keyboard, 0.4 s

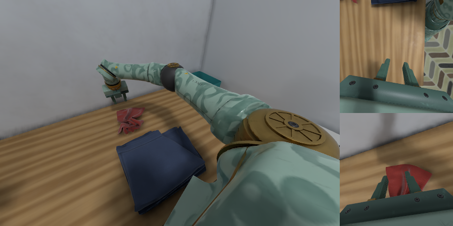R -286 385 534, -14 95 28, 89 -1 46, 46. L -421 228 -17, 20 97 16, 30 9 -95, 35. Base. Head -52 42. Camera 1261, 0 67 74, 100 0 0

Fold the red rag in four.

R> a20 f30 w5 i2 e2
